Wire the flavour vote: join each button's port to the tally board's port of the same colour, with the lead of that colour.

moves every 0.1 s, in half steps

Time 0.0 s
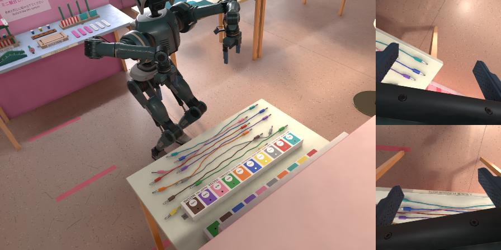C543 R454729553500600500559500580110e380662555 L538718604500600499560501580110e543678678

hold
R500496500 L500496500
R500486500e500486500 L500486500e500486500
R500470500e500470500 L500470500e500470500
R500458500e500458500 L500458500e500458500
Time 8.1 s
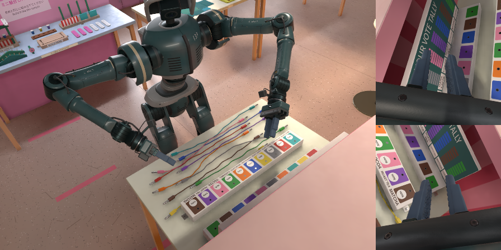C543 R469712424582546466512428432022e364656477 L557711448471544415449568553023e588657562

R489508456514546467500 L523514485485458527500
R486510458514546467500e506512490 L527512487484456525500e486488476
R482514460514546467500e499530494 L529518491486456524500
R479516462516546468500e498544497 L529522495489456525500e497520486
R475518464516546468500 L527522499489456525500e502540492
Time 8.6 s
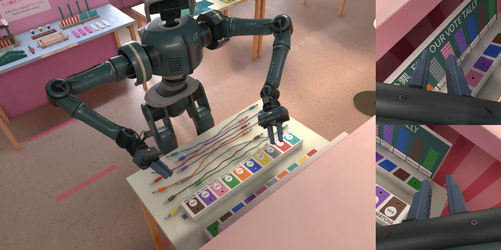C543 R464715413572530438461443428022e365662475 L564716446500530405419556518023e586656557

R474522466516546468500 L527526503488454523500e502550492
R474528471516546468500 L525528509489454522500
R472532474517546470500e494610526 L522530511490454524500
R472534479517546470500e506608527 L519530514490454524500
R473540485519546469500 L515534519490454524500
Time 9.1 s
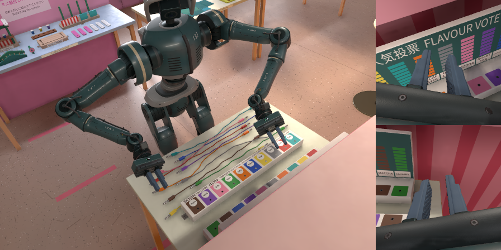C543 R457723406548524416421471446022e364687480 L570724449534525409410537476023e585668553

R478542489519546469500 L512534521490452524500
R478546494519546469500 L508536523490452524500
R481550499519546469500 L502538529490452526500
R486550503518546471500 L498540533490450526500
R491550509518544471500 L493542536490448526500
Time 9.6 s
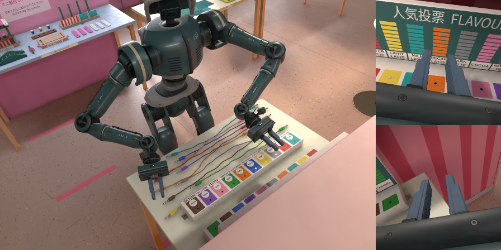C543 R452736405517531406401503483022e373712487 L571734456565530430425512435023e579682547

R494552515518544471500 L487544539490448526500
R500552521518544471500 L480544543490448524500
R505552525518542474500 L475544546490448524500e458546473
R509550529517540477500 L469546547493448524500e457536472
R514548533517540477500 L466546549493446524500
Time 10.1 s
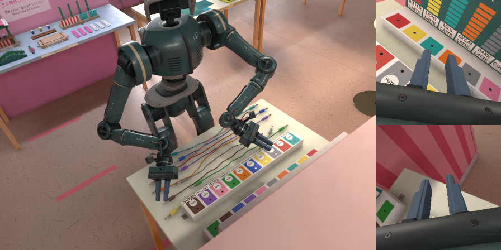C543 R453750412490545411407527524022e390730494 L565746468583543464463492407023e569695540

R518544536515540478500 L461544554494446522500
R521540538514538481500 L456546557496446521500
R523538542515536482500 L451544560497446520500e453536485
R526532543514534483500 L448544559501448518500e458494466
R528528542513532486500 L449536556503452514500e464466456
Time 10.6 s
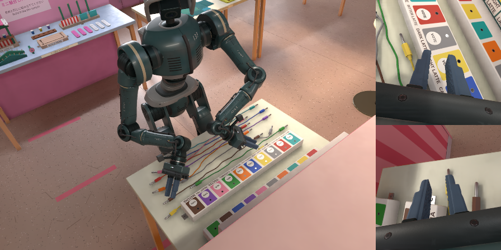C543 R458759421473559424425537555022e409740501 L553757483583556500509487401023e557703535

R526524538510528490500 L453530551504456511500e467468461
R521516529507522492500 L462522539503466510500e474482473
R514510522506514494500 L473516526503476505500e482490485
R506506510503508498500 L485508515502486503500e488498491
R502502503 Le496498497
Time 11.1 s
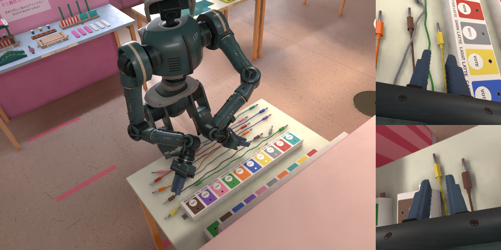C543 R463763428464566434439537570022e420743504 L544763492575561524537491407023e551699528

hold
L500502500
hold
hold
R490504487500498500500
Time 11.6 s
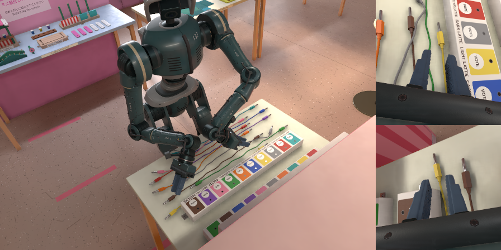C543 R463763428464566433438537570022e420742504 L544763492575561524537491407023e550699528

R481508474
R474520462500498500500
R476532456499496498500
R484542459
R494548464500498500500
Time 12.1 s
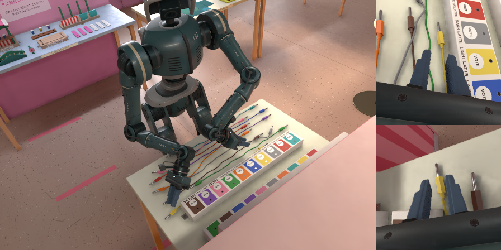C543 R457771418466565432437537568022e416741501 L544763492575561524537491407023e550699528

R502542476
R507532487
R504520495
R503510498
hold
hold
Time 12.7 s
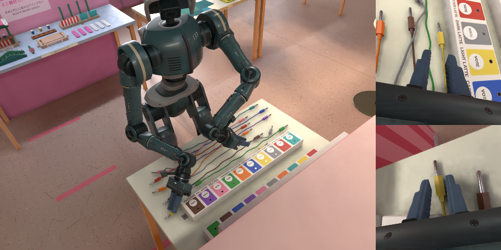C543 R458776415465565432437537568023e418741499 L544763492575561524537491407023e550699528

R503506498
R503504498501498497478
R503502498
hold
hold
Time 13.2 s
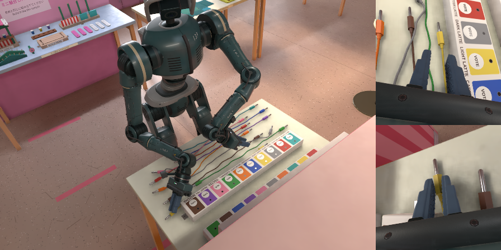C543 R459776415466565432436537567012e418741499 L544763492575561524537491407023e550699528

hold
hold
hold
R497486502
R493470504
R485452511 L499500498
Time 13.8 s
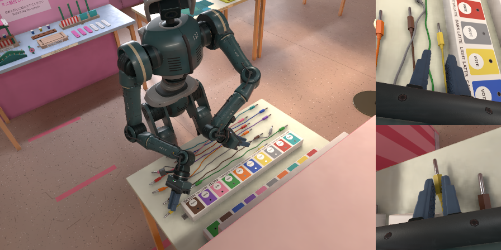C543 R458772416467565432436538567011e417741499 L544763492575561524537491407023e550699528

R474444519 L496500497e496490493
R458448531 L493500495e491486489
R446458542 L492498493e489488488
R436476549e439498543 L490500490e484490488
R431492552e435496552 L489502488e482490487
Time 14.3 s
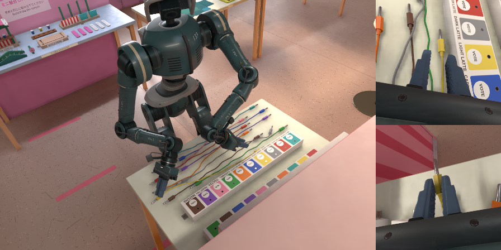C543 R444761426467566432436538567011e405741505 L542763490575561524537491407023e548696526

R433498549 L489506488e480494488
R440500545 L487510489e479498491
R451500539 L491516491
R459500532 L492520493
R469500522 L494518494
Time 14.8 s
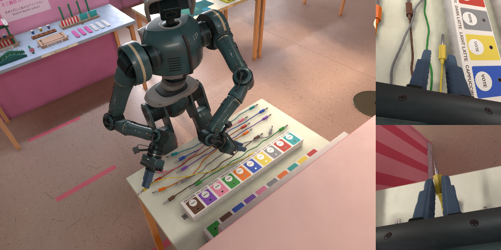C543 R430761437467566432436538567011e389737517 L540767487575561524537491407023e542697524

R479502516 L495512496
L499508498
R497500502
hold
R500500500
L502500499
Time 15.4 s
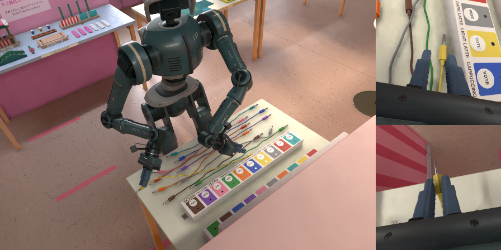C543 R428761438467566432436537567011e387736519 L539768487575561524537491407023e541698524

L513506499497498499500
L525514500494496497500
L537528500491494496500
L540536498491492496500
L528536496
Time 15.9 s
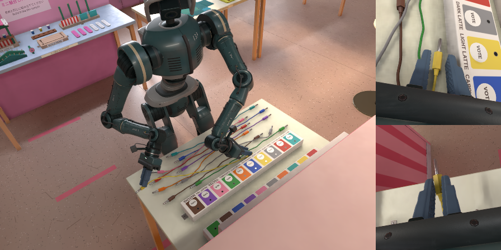C543 R429761438467566432436537567011e387736519 L547774487576561525541485410023e542700525

L511530496
L503520496
L499512498
hold
L500504500498500501500
hold
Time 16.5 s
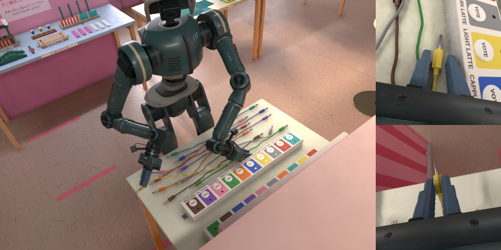C543 R428761438467566432436538567011e387736519 L548777486576560524541485410023e540703526

hold
hold
L500502500498500501477
L500500500
hold
L502500499
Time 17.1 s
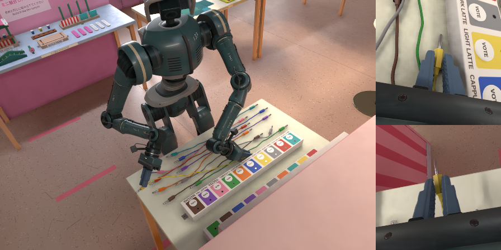C543 R428761438467566432436537567011e387736519 L548778486576561524541484410013e540703526

hold
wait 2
Re489492485
Re469476458
Re459464438
Re459458431
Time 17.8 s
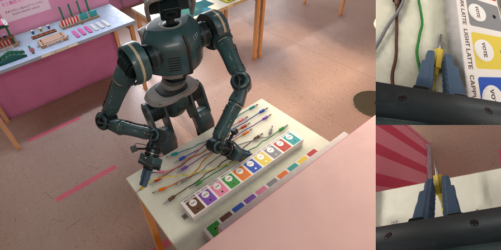C543 R429761438467565432436537567011e381732512 L548778486576561524541484410013e540703526

Re466454432
R502498499e474452432
Re479452434
Re484454438
Re490454441
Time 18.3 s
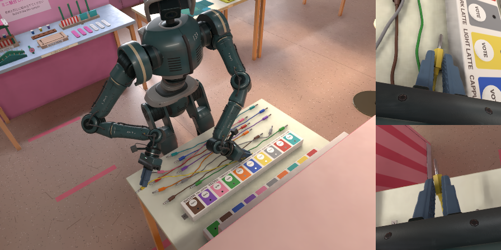C543 R429761438467565432436537567011e374719494 L548778486576561524541484410013e540703526

Re494454444
Re499456448
R499500498e500456452
Re503460457
Re507462459
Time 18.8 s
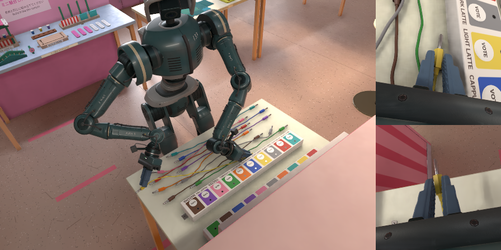C543 R428761438467566432436537567011e374707481 L548778486576561524541484410013e540703526

Re509466463
R502498499e509468467
Re511470471
Re512472473
Re512472473
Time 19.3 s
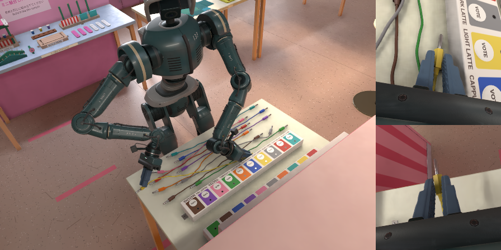C543 R429761438467566432436537567011e377699472 L548778486576561524541484410013e540703526

Re513474474
Re512474477
Re515476478
Re517474477
Re516476480
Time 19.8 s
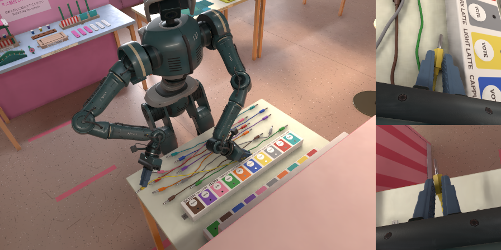C543 R428761438467566432436537567011e380692466 L548778486576561524541484410013e540703526

Re516476480
Re518474479
R505494502500504496500 L498490497498498501500
R512484505502510492500 L493474492494492506500
R522474506506516485500e503488494 L497458490488486511500
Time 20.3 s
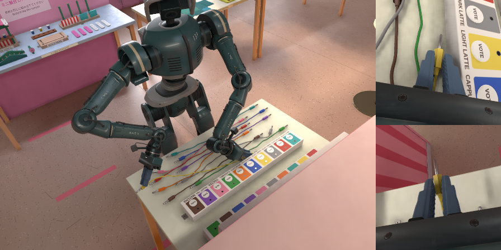C543 R429760439466567434439538570012e384687462 L547775485574563524544483412013e542701526

R537462505507522476500e507484492 L509444488482480517500
R558452506508528468500e516486487 L523426485478474522500e572442510
R580446512510530465500e532494480 L537410477472472520500
R601444517510530465500e553504472 L542408477471472521500
R615448521508528466500e573504466 L549414477471474521500
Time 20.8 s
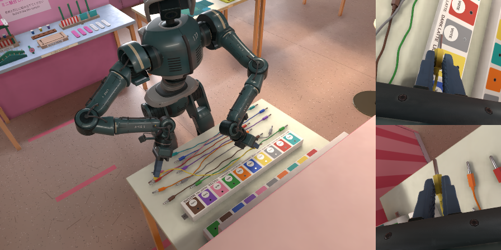C543 R447747441473581447470545584012e391685457 L554755481555580523566475429013e560687529

R624454525507526467500e591502465 L553424475474478519500
R627460527504522470500 L552438478477480515500
R628466529505518472500 L552448478477484515500
R630472528505516472500e603504484 L554456477477486515500
R631478530502516471500e606492489 L555464479476486514500
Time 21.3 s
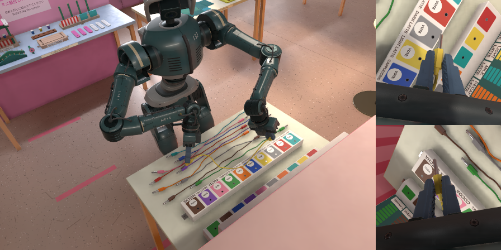C543 R481737448486589456501545590012e417687450 L568739475538592511581473448013e573678538

R632482532502514471500e602498498 L555472479476488514500
R630486533502512471500e599508509 L556480480476490514500
R632490532502512471500e596510515 L556488480476490514500
R633492533502510471500 L554492481476492514500
R633494533504508470500 L554494481476494514500
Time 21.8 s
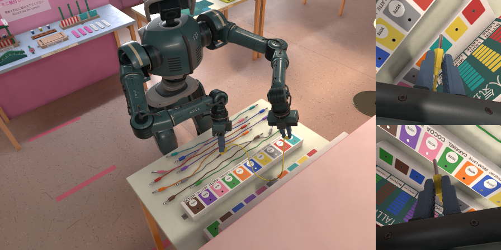C543 R513734456502591458521540589012e444688453 L581734470527596495588474461013e580677547

R631496534503506469500 L555494483476494514500
R633494533502506467500 L555494483474496515500
R631500534504504461500 L555502483470498519500
R629510534505502456500 L557510487463500523500
R606530526508502452500 L551528492460504527500
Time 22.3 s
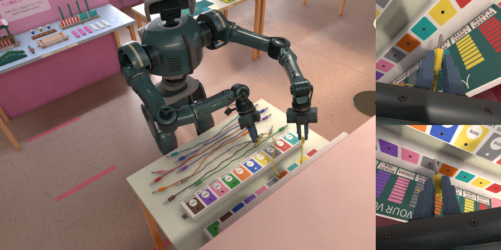C543 R552733467531587462538525589012e464693463 L597734465509594468594481471013e586682557

R573550516508498449500 L540548498459506530500
R538568506509496451500 L530566504463506528500
R506580499510496460500 L520578507470506524500
R492576498508496473500 L511574508479504516500e488546516
R492560498503496485500 L502556503489502509500e491528500
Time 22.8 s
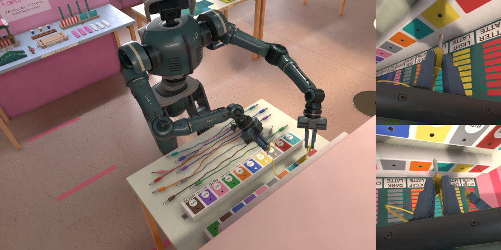C543 R562750469562573470542501591012e455709467 L605751465486580441595494470013e586696567

R496536497502498495500 L498532501
R497516499 L498514501
hold
hold
hold
R500512500 L498510501
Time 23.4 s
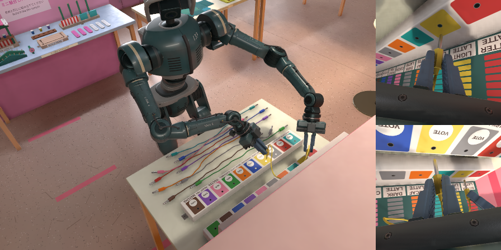C543 R561755469564571472541499591012e453711467 L604755466485579440595495470013e585698567

R501522502 L497520502
R501524502 L497520502
R501518502 L500514500
R500516500 L500516500
R500516500 L499516498
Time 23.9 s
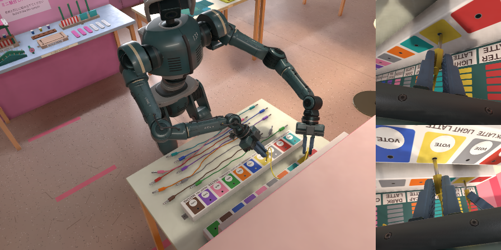C543 R561760470564571471541499591012e453714469 L604759466485579440595495470013e584700567

L500512500
L501508502
hold
R501500497
R501502497 L503502501
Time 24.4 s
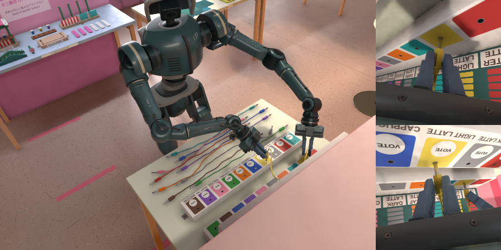C543 R561761470564571472541499591012e453714469 L604761466485578440595495470013e583701566

R499512498 L501512502
R498522497 L499524503503500501500
R495530496499502503500 L498532505504502500500
R493540495 L498540505506502499500
R490548494502502508500 L497552511509500500500
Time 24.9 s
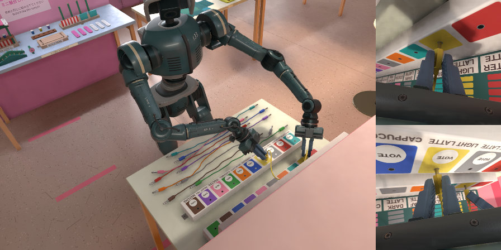C543 R561764470565570471541499591012e453716471 L604763466485578439595495470013e582702565

R487556493504504511500 L497562515511500499500
R489550492 L497564515
L497564515513502499500
Re503498498
hold
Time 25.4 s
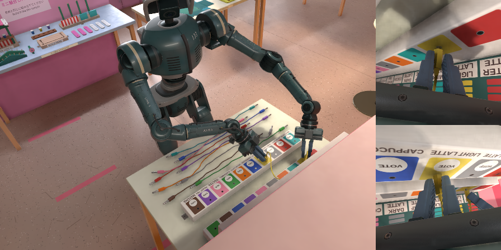C543 R561767470565570471542499591012e453716472 L604766466485578439595494470013e581704564

R488542491
hold
L495542516
L495546519
L495552519514504501500
hold
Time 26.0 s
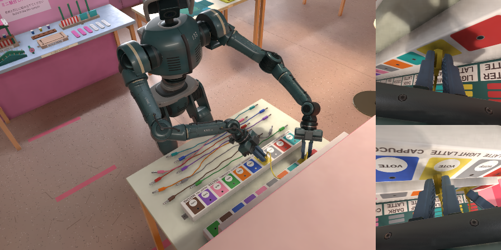C543 R561767470565570471542499591012e453716471 L604767466485578439595494470013e580704563

hold
hold
R494518494502502508500 L496526509509502500500
R501500497502500503500 L497502502503502501500
R503496498501500502500 L497498499
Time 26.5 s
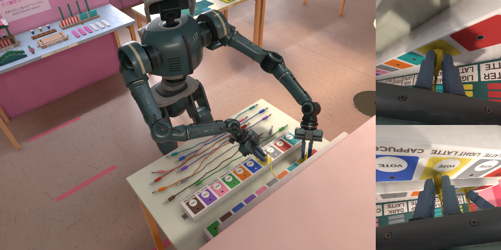C543 R561767470565571471542499591012e453716471 L604767466485578439595495470013e581704565

L497496499
hold
hold
R502496499499500498511 L496496500500500500510
hold
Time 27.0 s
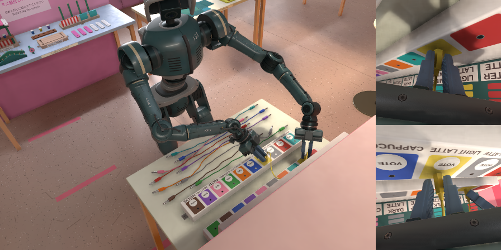C543 R561766469565571471542500591020e453716471 L604767466486579440595494470013e581704564

hold
R500500500
hold
hold
R493494504501498502500 L503492505
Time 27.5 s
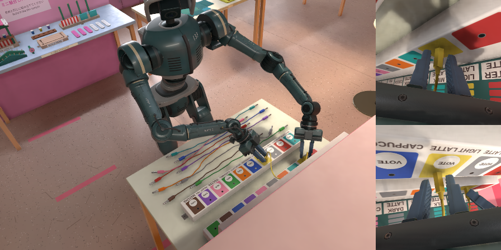C543 R561766470565571471542499591023e453716471 L603766466485579440595495470023e581704565

R480478509 L505474518
R464458513499496510500 L507452533507502496500e530468538
R452442517500494521500 L506432543517506490500e536448540
R442438512501490534500 L494424542525510484500
R438446500501484543500 L478432538532512480500
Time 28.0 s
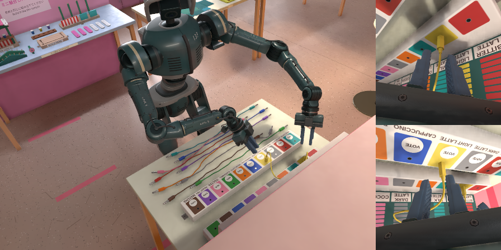C543 R549753473552581475535507593023e449709464 L604751475490587452593491464023e588694573

R431456491501482547500 L462444535535512476500
R417464482501482550500 L448450538536514475500
R398470477501482550500e479446466 L431460545538514474500
R380478471501482550500e463450466 L419470552539512476500
R367486467501482550500 L410482557537512477500
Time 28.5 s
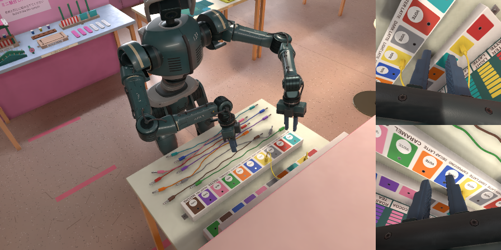C543 R523745467516597480513518598023e445695455 L587739488509598484585484450023e591683572

R361494465502482549500 L405490560537514477500e494480469
R359500464502484549500 L403498561537514477500e489488460
R359502464500484548500 L403504561537512477500e482494448
R361508465500482548500e442474487 L402514559537512477500e475500438
R362516462500482548500e446464489 L404522558536514478500e470488425
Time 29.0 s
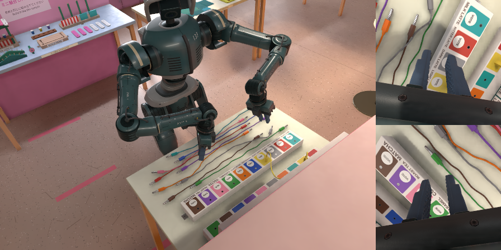C543 R487745457477595480489518598023e428688450 L562740504531594514575485435023e588681561

R366530465501484550500e457462489 L408538556537514477500e456476412
R375542469501484550500e474472494 L416554554537512477500e439472399
R393552473501482550500e498482497 L428568547536512475500e419484392
R414558477501482550500e527492499 L444576538536512475500e409514402
R436556483500484546500e547504501 L458574531536512478500e414546429
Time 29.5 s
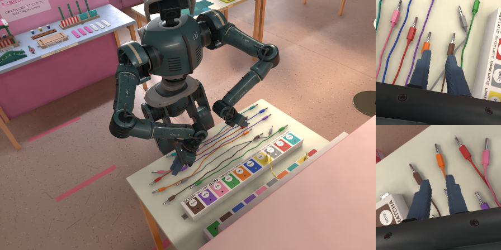C543 R458758450441576473468508594023e425681449 L543756516554575538563493423023e570677535

R456546488500486541500e550518507 L471564521532510480500e424560451
R476536493500488532500 L482550512523508485500
R490528499498492522500 L491538505515506489500
R498518501500496512500 L498524501509504495500
hold
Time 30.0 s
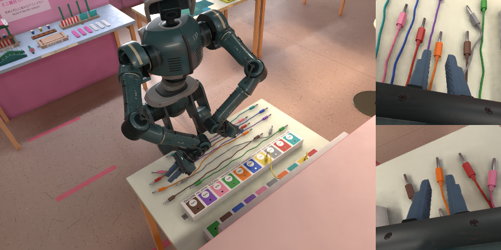C543 R453766449428562468460500591023e435687450 L540767518564562546558500419023e556689527

hold
L500500500500500500500
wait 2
R487508493 L511506508
R474516487500502500500 L525514516
R462532482500504500500 L537528521
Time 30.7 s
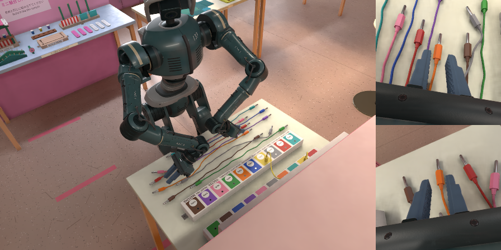C543 R451767447428562469460500592023e433687450 L543768520564562546558500419023e557690529

R462542482500504500500 L538538522
R473542488 L527538515
R490536494 L512532505
R499524498 L503522501
R500512500 L500510500
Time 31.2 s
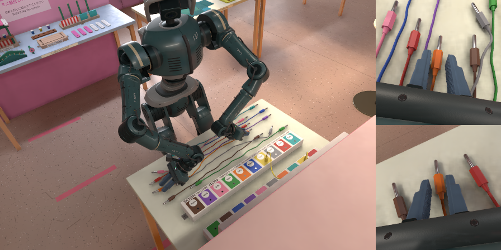C543 R445776445427562470462500593023e431692451 L548777523564561546559500419023e559694531

hold
L498502501
R500500500500500500477 L498502501500500500477
hold
hold
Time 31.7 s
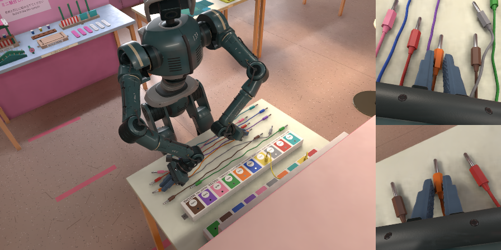C543 R445777445427562470462500592014e431692452 L548777523564561546559500419014e559695531

hold
hold
hold
R507484501499506494500 L498484492495494503500
R516464500499512487500 L497464486488490507500e522466502
R525446500500518479500 L502446478482482512500e541448512
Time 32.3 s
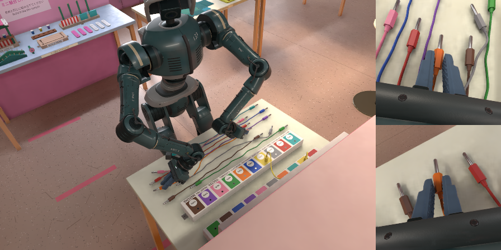C543 R447772445430566474467502594013e429690451 L548772521560566546563497422013e561691532

R532434496499524473500 L508434470477476515500e550440520
R547420494498530467500e468446488 L517420456470472517500
R563410494495534462500 L523410443469470518500
R581406498495532462500 L530408431466470517500
R594410500493530463500 L533410420465472515500
